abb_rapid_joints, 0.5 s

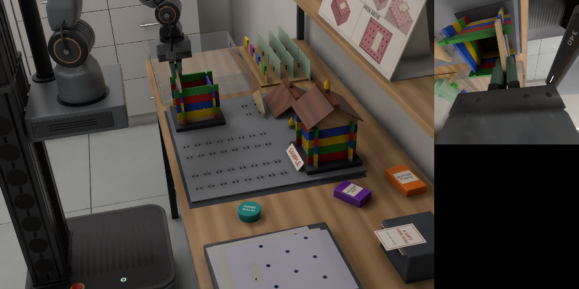R joints 12 1 139 0 40 -104, 341 -61 167, 1 0 -100, -100 -2 -1, 5. Torso joints 471. Base. Camera 224 -1614 890, 12 84 -53, 98 -18 -7
MoveAbsJ [12.3,0.7,138.8,0.1,40.2,-103.7], vmax, fine, tool0;
g_MoveTo 5.4;
Set_torso [471.2];
Set_base [0.0,0.0,0.0];

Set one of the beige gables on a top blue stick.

MoveAbsJ [12.3,1.8,139.2,0.1,38.6,-103.7], vmax, fine, tool0;
g_MoveTo 0.3;
Set_base [0.2,0.0,0.0];
